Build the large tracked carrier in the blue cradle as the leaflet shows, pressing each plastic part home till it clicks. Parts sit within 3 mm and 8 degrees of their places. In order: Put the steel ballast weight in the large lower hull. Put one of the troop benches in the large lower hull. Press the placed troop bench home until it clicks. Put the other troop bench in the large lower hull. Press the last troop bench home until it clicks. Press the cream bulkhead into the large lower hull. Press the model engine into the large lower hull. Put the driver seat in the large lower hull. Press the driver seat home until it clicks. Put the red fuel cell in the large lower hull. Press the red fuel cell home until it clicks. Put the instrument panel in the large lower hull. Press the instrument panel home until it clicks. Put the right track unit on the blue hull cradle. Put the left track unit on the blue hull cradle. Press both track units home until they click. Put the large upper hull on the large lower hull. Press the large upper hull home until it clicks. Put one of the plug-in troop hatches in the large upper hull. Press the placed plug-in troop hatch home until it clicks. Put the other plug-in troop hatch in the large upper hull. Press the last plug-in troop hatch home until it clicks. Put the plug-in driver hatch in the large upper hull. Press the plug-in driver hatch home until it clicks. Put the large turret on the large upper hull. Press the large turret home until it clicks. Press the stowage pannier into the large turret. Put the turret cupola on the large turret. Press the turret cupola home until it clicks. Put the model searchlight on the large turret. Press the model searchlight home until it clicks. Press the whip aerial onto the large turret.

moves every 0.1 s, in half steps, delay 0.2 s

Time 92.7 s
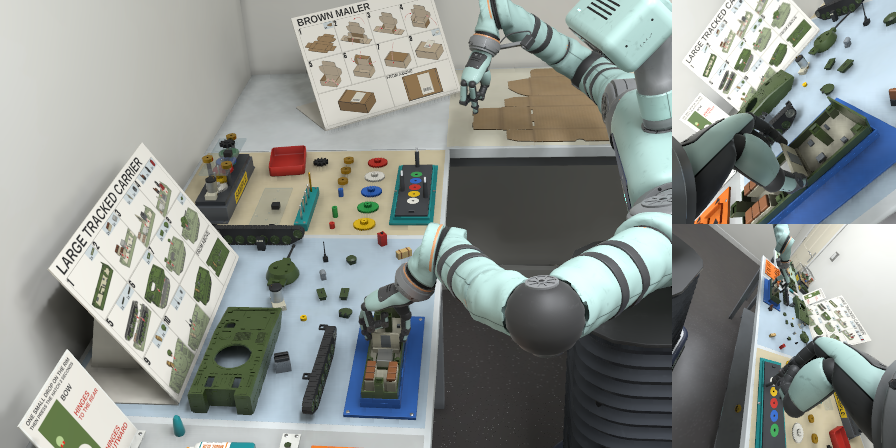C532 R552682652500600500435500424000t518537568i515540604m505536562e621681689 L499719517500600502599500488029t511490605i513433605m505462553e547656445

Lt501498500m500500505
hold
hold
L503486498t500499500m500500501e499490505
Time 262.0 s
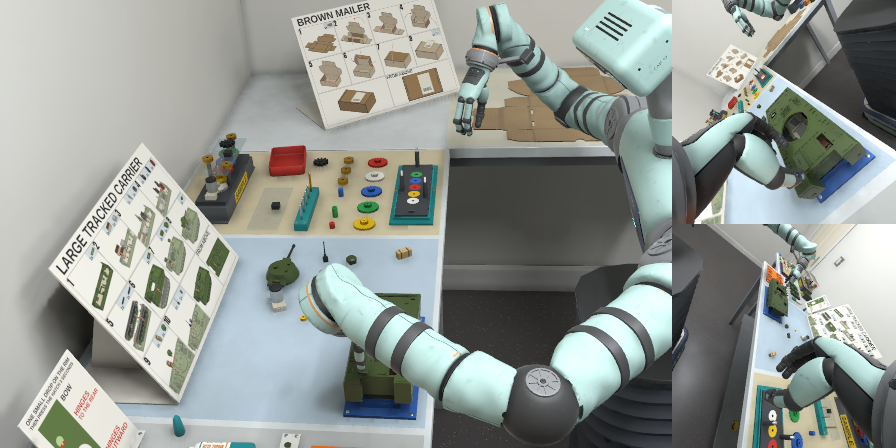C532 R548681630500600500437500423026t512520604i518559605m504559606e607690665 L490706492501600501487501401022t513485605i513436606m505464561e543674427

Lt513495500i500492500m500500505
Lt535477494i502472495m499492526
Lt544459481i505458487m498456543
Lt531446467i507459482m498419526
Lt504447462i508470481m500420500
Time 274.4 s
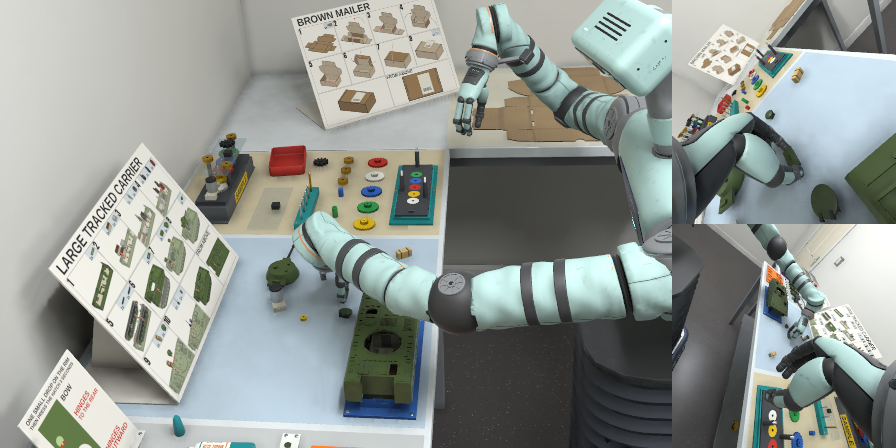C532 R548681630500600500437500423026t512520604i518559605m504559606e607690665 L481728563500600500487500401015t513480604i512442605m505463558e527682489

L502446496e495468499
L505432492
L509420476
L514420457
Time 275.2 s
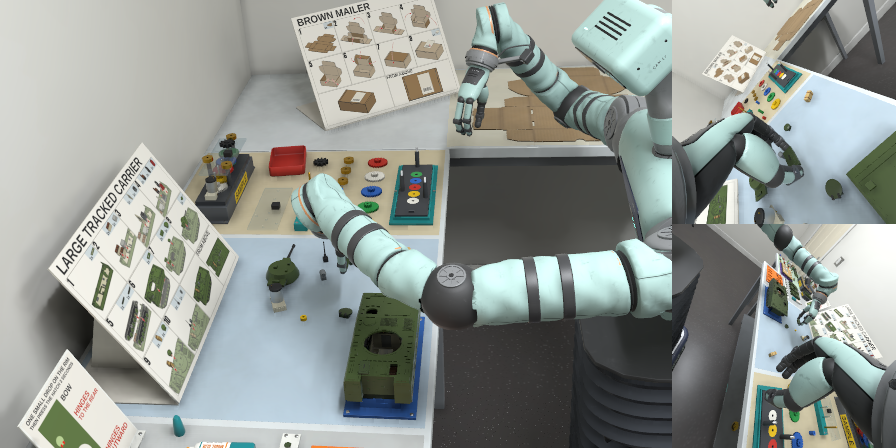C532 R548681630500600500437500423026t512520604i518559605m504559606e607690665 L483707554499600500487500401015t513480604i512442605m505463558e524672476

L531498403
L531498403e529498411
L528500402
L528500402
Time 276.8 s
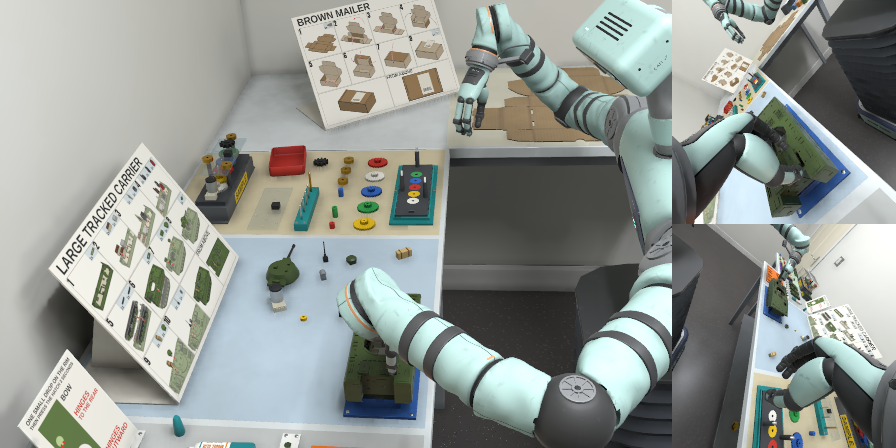C532 R548681630500600500437500423026t512520604i518559605m504559606e607690665 L502708490498600500486500401015t513480604i512442605m505463558e550671419

hold
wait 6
L501498502
Lt499495499i501506499m500500499
hold
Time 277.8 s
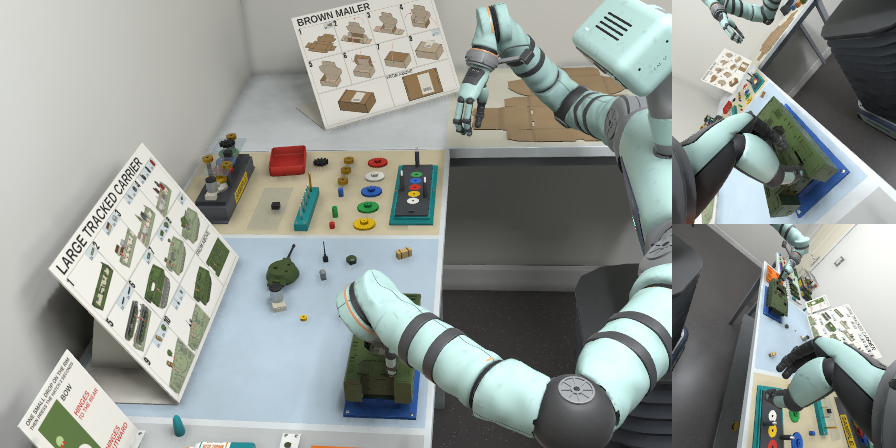C532 R548681630500600500437500423026t512520604i518559605m504559606e607690665 L501709490498600500485500401015t513480604i512442605m505463558e550671419

hold
L503500501499500498500
L501504502
L501506502501500497500
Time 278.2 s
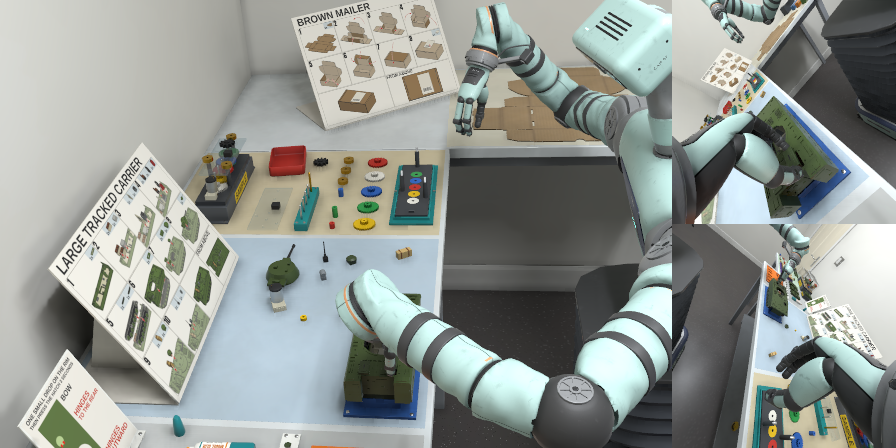C532 R548681630500600500437500423026t512520604i518559605m504559606e607690665 L501709490498600500485500401015t512480604i512443605m505463557e550671419

L503506501
L502504499
L502502499
hold
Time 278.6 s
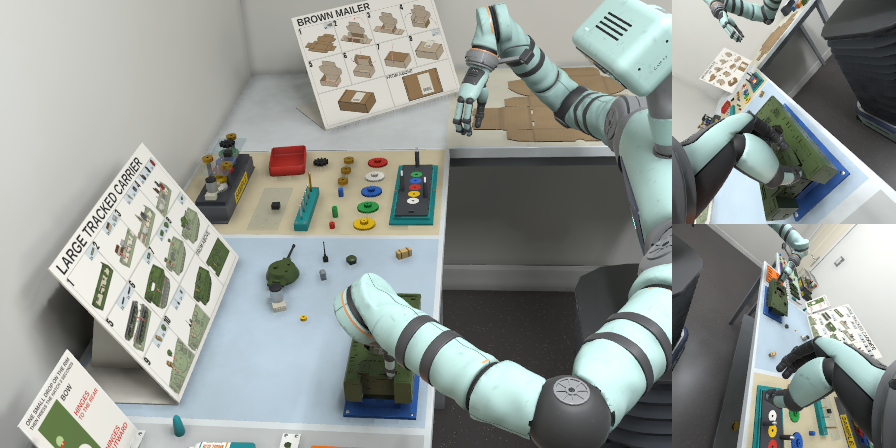C532 R548681630500600500437500423026t512520604i518559605m504559606e607690665 L501711491500600500485500401015t512480604i513443605m505463557e549672420

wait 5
L502502499t501496499i501504499
Lt500499500i500501500
Lt500501500i500499500
Lt500501500i500498500
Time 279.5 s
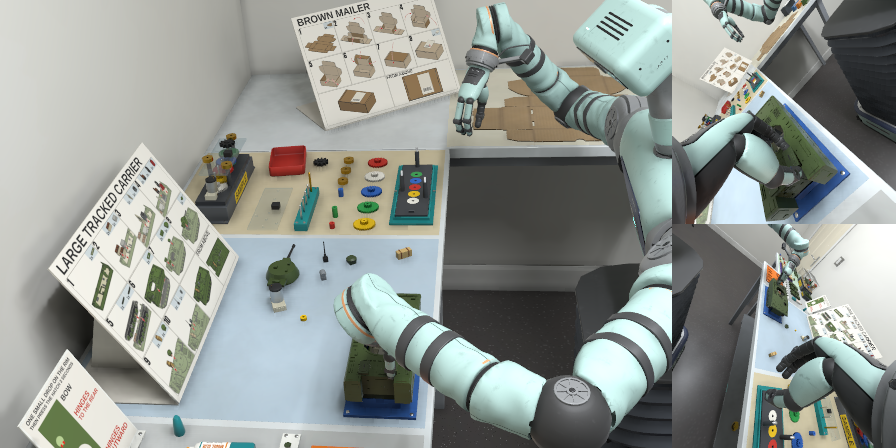C532 R548681630500600500437500423026t512520604i518559605m504559606e607690665 L501711491500600501485501401015t512481604i513443605m505463557e549672420

Lt500502500i500497500
Lt500502500i500496500
L503502498t500503500i500495501
Li500494501
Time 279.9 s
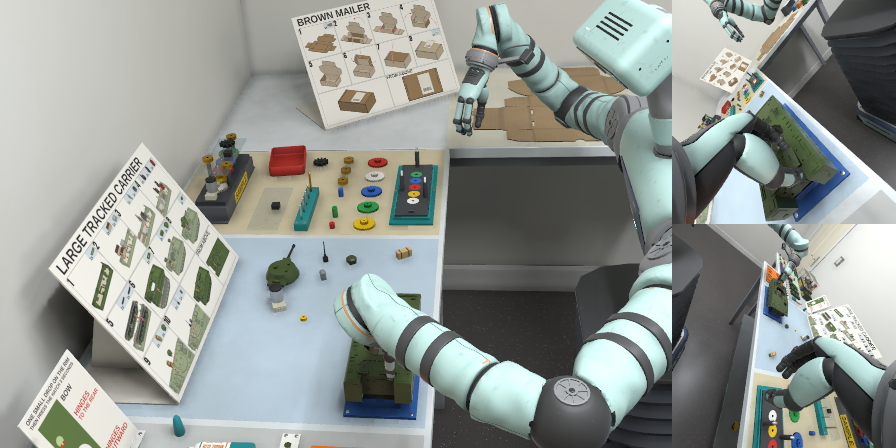C532 R548681630500600500437500423026t512520604i518559605m504559606e607690665 L501711491500600501485501401017t512483604i513443605m505463557e549672420

Lt500501500i500493501
hold
Li499493501
Li499492501
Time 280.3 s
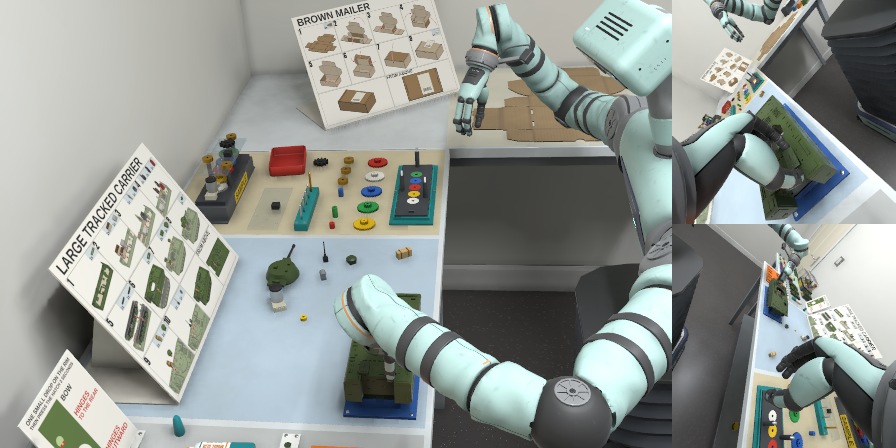C532 R548681630500600500437500423026t512520604i518559605m504559606e607690665 L501711491500600501485501401020t511485604i513441605m505463557e550672420

hold
Li499492501
Li499492501
L501500502
L501492502i500492500
L502482499
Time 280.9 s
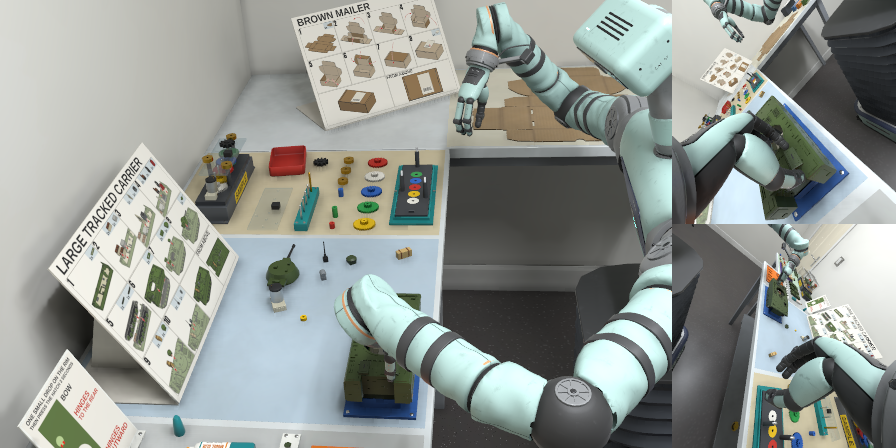C532 R548681630500600500437500423026t512520604i518559605m504559606e607690665 L501711491500600501485501401022t511485604i512439605m505463557e550672420

L502474499i501500500m500500502
L504474500t501500500i500504500m500500504
L503484498m500500504
Lm500500503
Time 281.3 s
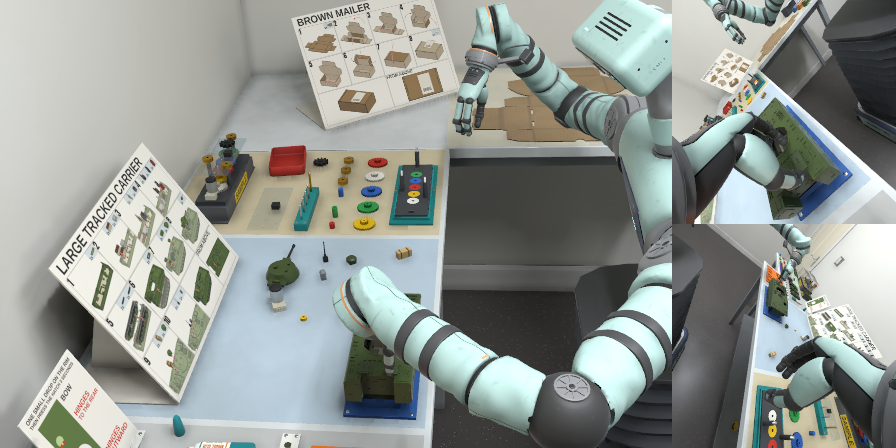C532 R548681630500600500437500423026t512520604i518559605m504559606e607690665 L501708491500600500485500401025t511485604i512432605m505463557e549671420

Lm500500502
hold
hold
Lt513493501i501492500m500500505
Lt534478495i502474496m499492526
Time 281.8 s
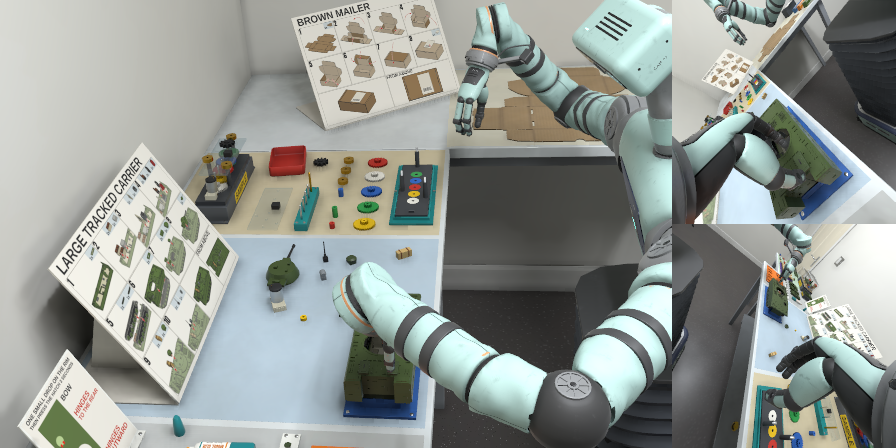C532 R548681630500600500437500423026t512520604i518559605m504559606e607690665 L501706491500600500485500401023t512485604i512436605m505464562e549670420

Lt544460481i505456486m497456543
Lt532447467i508455478m498418525
Lt503445461i507472484m500417497
Lt488462473i505489491
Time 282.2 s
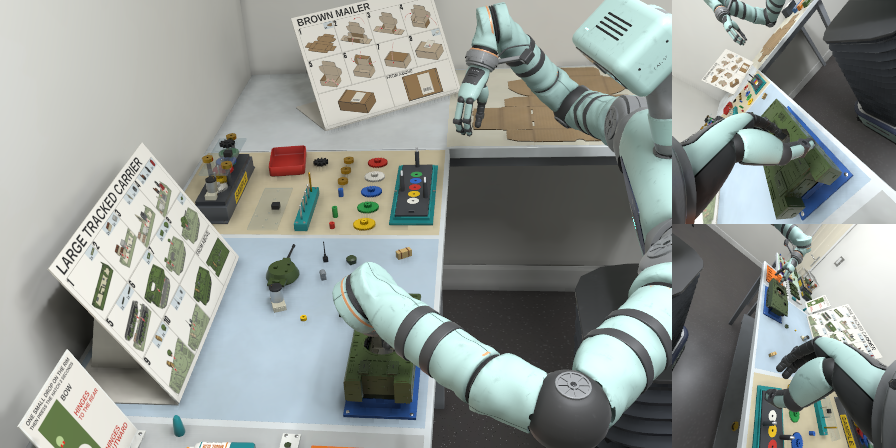C532 R548681630500600500437500423026t512520604i518559605m504559606e607690665 L501706491500600500485500401021t544467601i514411602m504455590e549670420

Lt490484489i503495495m501488492
Lt497500501i499505505m500505504
Lt497512508i493528518m499539516
Lt490523511i492557521m500573500
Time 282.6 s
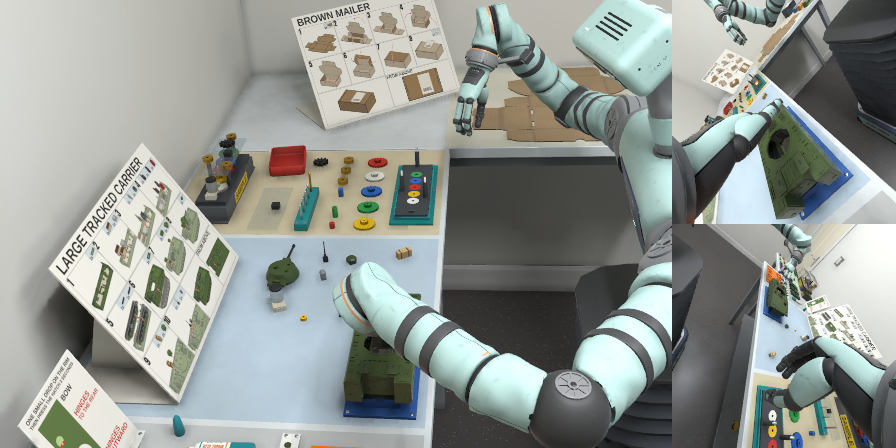C532 R548681630500600500437500423026t512520604i518559605m504559606e607690665 L501706491500600500485500401022t551415563i522384586m504377591e549670420

Lt479533507i495566513m501574472
Lt473536497i499546502m502548460
Lt480525494i501519498
Lt488516496i500504499
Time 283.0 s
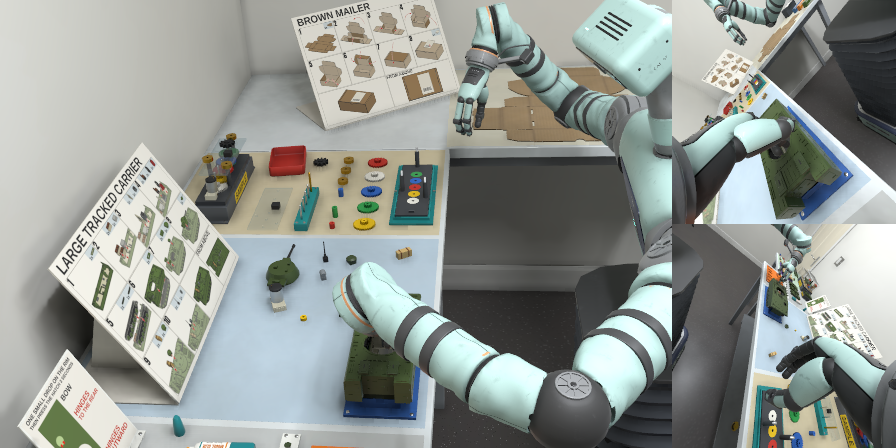C532 R548681630500600500437500423026t512520604i518559605m504559606e607690665 L501706491500600500485500401000t540435574i513435608m504447594e549670420

Lt495506498i500504499m500501495
Lt496502498m500500497
L502498499507502500500t497502498
L501500497515500498500t499501499m500500499
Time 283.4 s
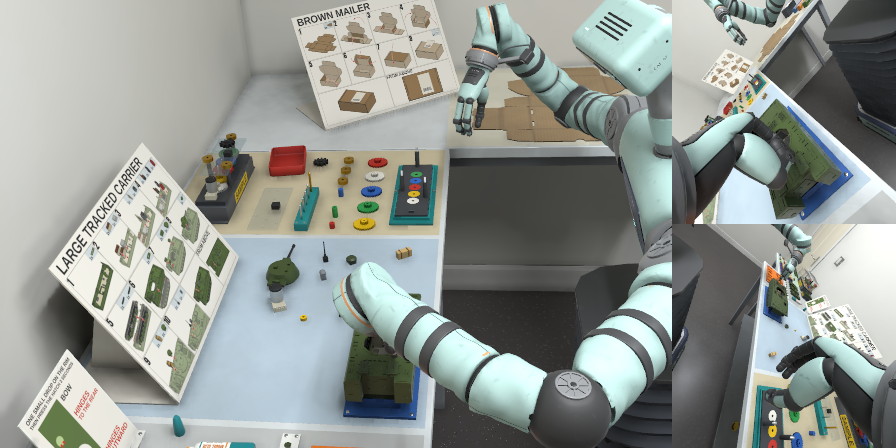C532 R548681630500600500437500423026t512520604i518559605m504559606e607690665 L501706491500600500485500401000t520461569i514457605m505463564e549670420

L500504496521500497500t499501499
L499506494526500496500
L498506492527500495500
L500504493527500495500
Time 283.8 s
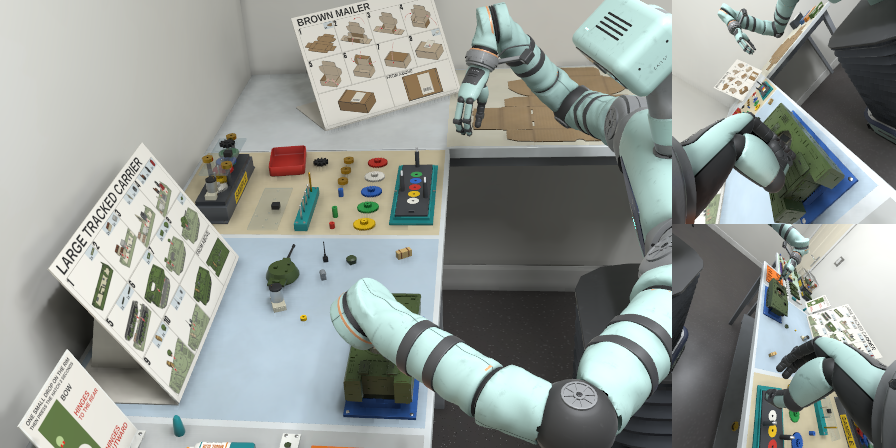C532 R548681630500600500437500423026t512520604i518559605m504559606e607690665 L501707491502599513485513402000t518462567i514459605m505463563e551673419

L501504495524500497500
L500504496518500499500
L501506497511500498500
L503508501e499522505
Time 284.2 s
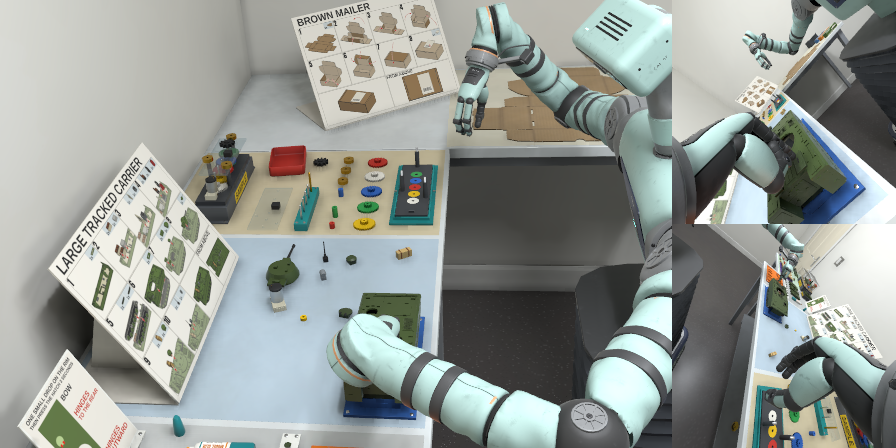C532 R548681630500600500437500423026t512520604i518559605m504559606e607690665 L501708490505595531485532406000t518463567i514460605m505463563e554678417

L503510501
L503510501
L503512501
L501516502
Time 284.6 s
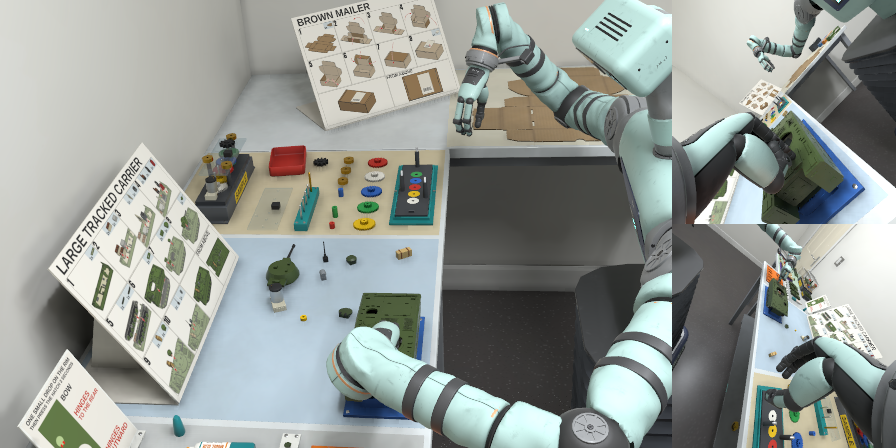C532 R548681630500600500437500423026t512520604i518559605m504559606e607690665 L501710490505594534486535407000t518463567i514459605m505463563e555682417

L501520502
L501526502
hold
hold
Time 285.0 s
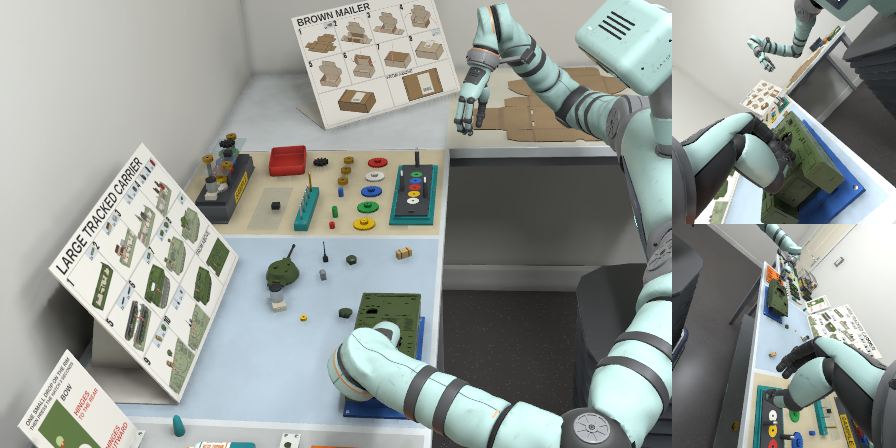C532 R549681630500600500437500423026t512520604i518559605m504559606e607690665 L501710490505593535486536408000t518463567i514460605m505463563e555683418

hold
L502510499
L501498497
L502488499
L503480498
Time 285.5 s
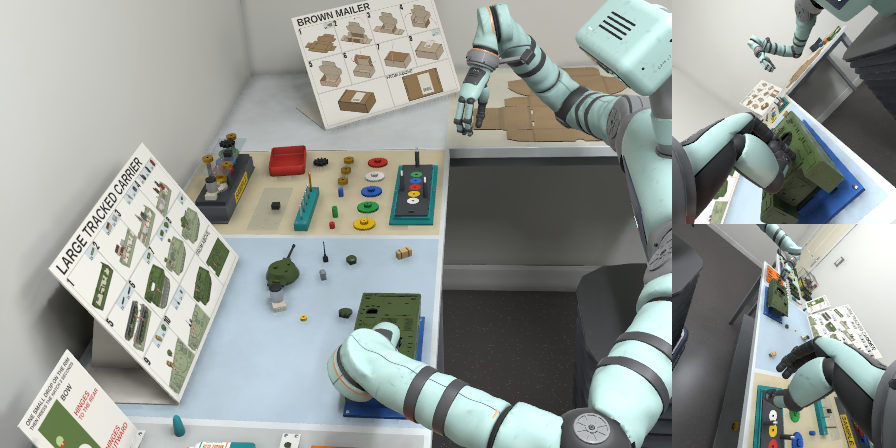C532 R548681630500600500437500423026t512520604i518559605m504559606e607690665 L501711490505594535486535408000t518463567i514460605m505463563e554683418

L506476499
L504478500
L502484499
hold
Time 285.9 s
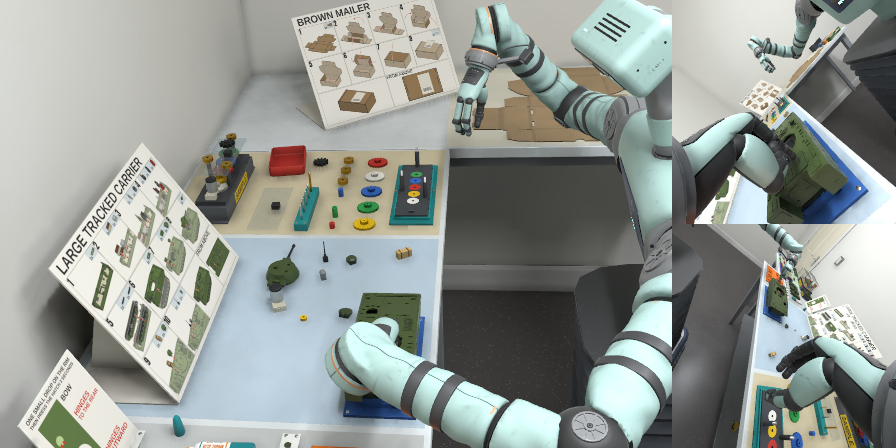C532 R548681630500600500437500423026t512520604i518559605m504559606e607690665 L501708490505594534486535407000t518463567i514460605m505463563e554681417

hold
hold
hold
hold
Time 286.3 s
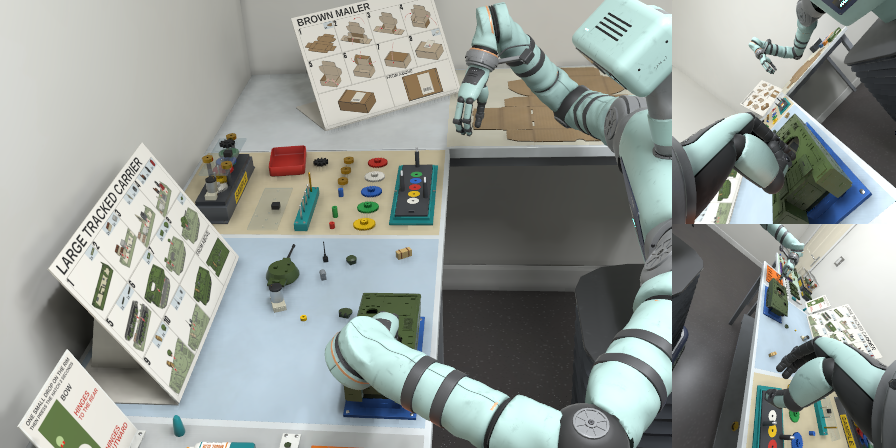C532 R548681630500600500437500423026t512520604i518559605m504559606e607690665 L500706490505594534486535407000t518463567i514460605m505463563e554680417

hold
Lt500500502i500498501
Lt499502515i498486503
Lt498516532i498468503
Lt496536534i498458499
Lt496544521i500464496
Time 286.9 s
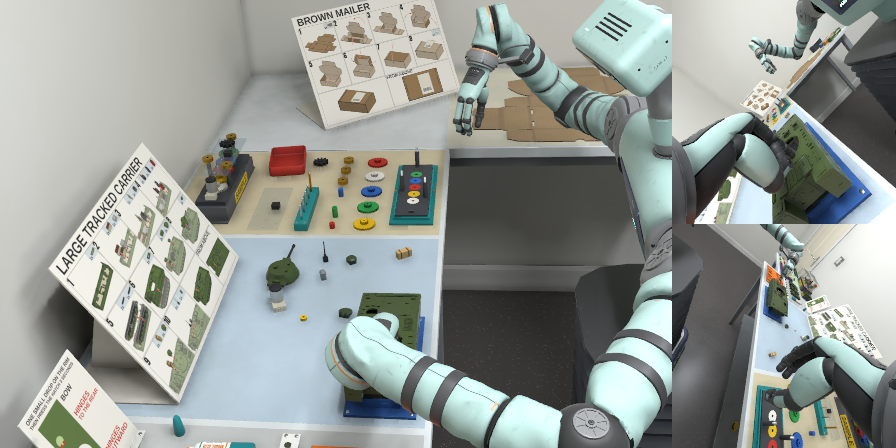C532 R548681630500600500437500423026t512520604i518559605m504559606e607690665 L500706490505594534486535407000t517463576i514453607m505463563e554680417

Lt498532507
Lt499518499
Lt500508499
hold
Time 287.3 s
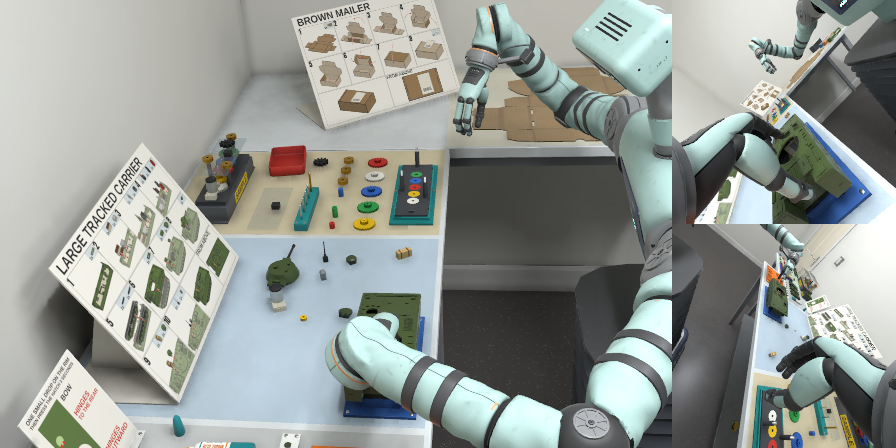C532 R548681630500600500437500423026t512520604i518559605m504559606e607690665 L501706490505594534486535407053t513505604i513416605m505463563e554680417

hold
B500499502
B501496509
L503498501 B502492520
B504487533
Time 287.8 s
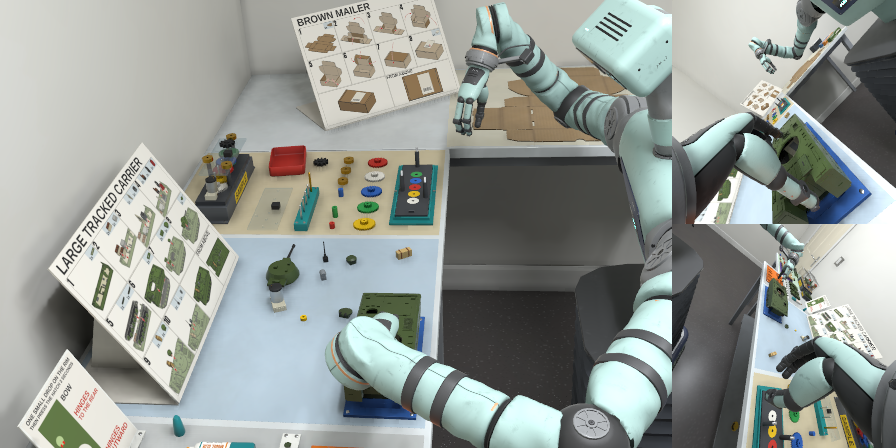C532 R548681630500600500437500422026t512520604i518559605m504559606e607690665 L501706490505594534486535407059t513510603i513415605m505463563e555680417

B506481545
B508477555
B509474563
B509472569
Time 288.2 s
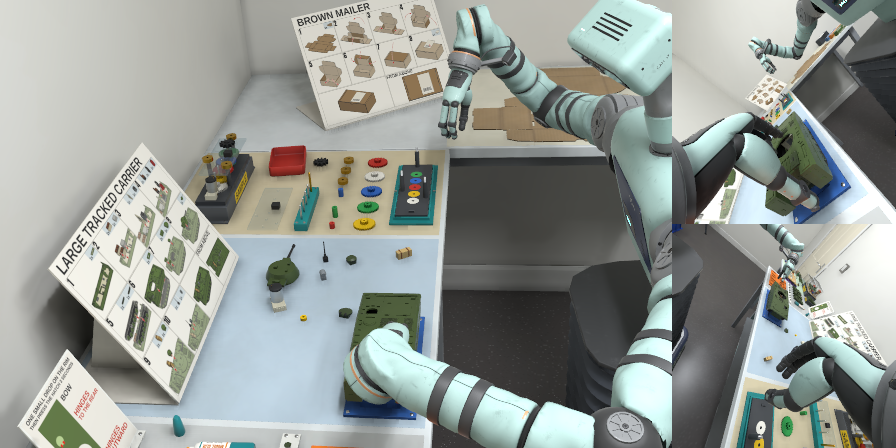C532 R540681627500600500443500418026t512520604i518559605m504559606e593690668 L504706484502594535493535406059t513510603i513415605m505463563e565680416

B510470573
B510470575
B510470574
B510471571
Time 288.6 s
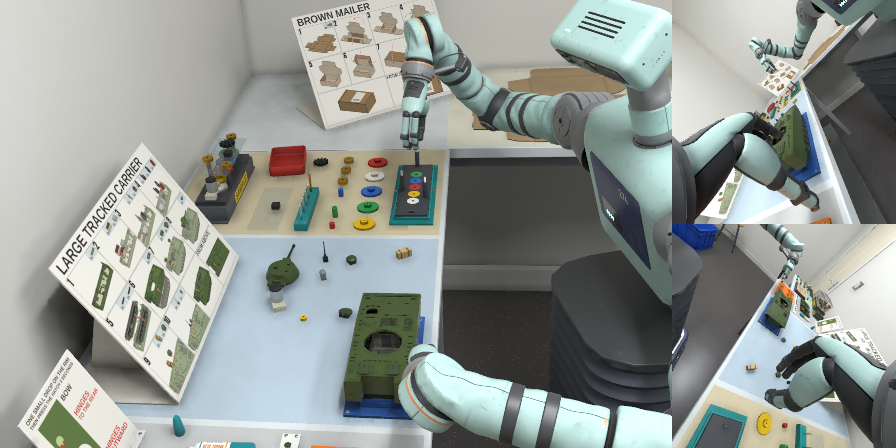C532 R520681619500600500460500408026t512520604i518559605m504559606e563690669 L512706472496594534511535407059t513510603i513415605m505463563e587680416

B509473566
B508476558
B507480549
B505484538
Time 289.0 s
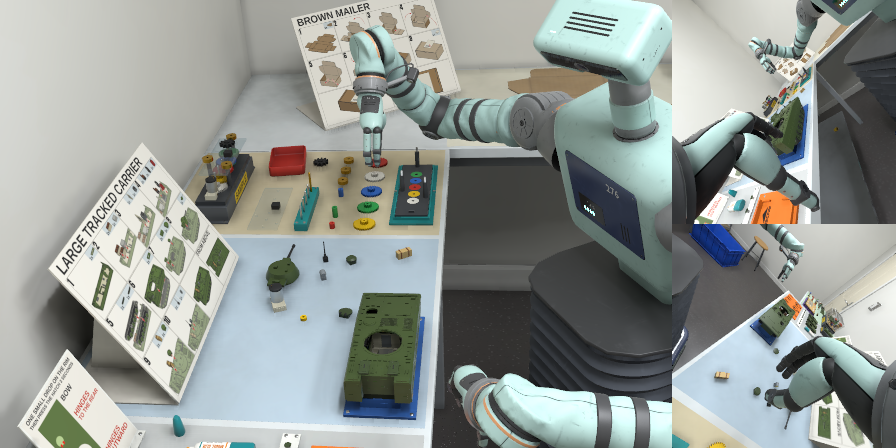C532 R498681603500600500484500401026t512520604i518559605m504559606e531690663 L527706458487594532534534412059t513510603i513415605m505463563e610680422

B503489526
B501495514
hold
hold
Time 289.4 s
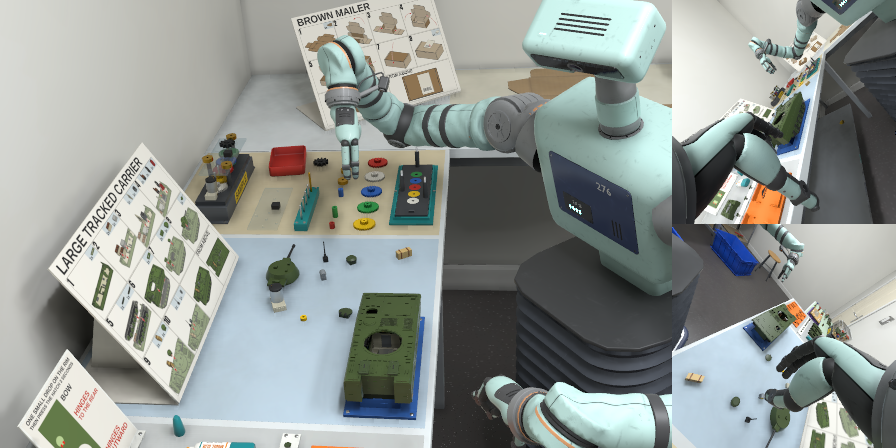C532 R488681594500600500496500400026t512520604i518559605m504559606e515690657 L534706453484594530544534417059t513510603i513415605m505463563e622680427

hold
hold
hold
hold
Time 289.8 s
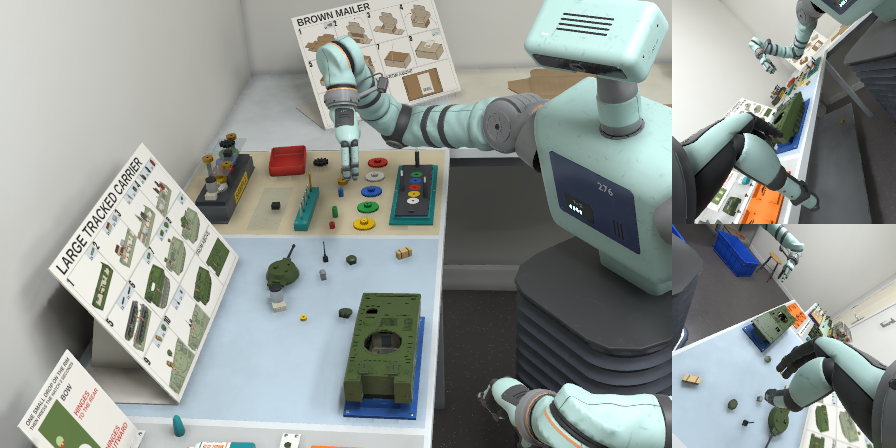C532 R488681593500600500497500400026t512520604i518559605m504559606e514690657 L536706453483594530545535418059t513510603i513415605m505463563e623680427

hold
hold
hold
hold
hold
